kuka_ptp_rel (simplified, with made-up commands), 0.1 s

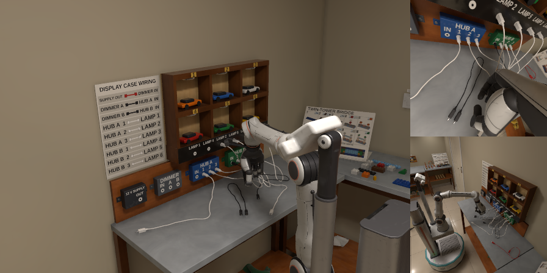R joints 24 3 90 -30 83 -4, 532 -204 104, -25 22 -94, 69 -64 -33, 6, tips 24 47 155, 25 87 156, 8 62 105, -14 57 94, -30 55 85. Torso joints 290. Base. Camera -479 896 835, 73 -62 -31, -66 -75 -4

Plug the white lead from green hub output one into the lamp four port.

PTP_REL {A1 2.27, A2 0.82, A3 -0.35, A4 3.13, A5 1.22, A6 -7.20}
GRIP(5.9)
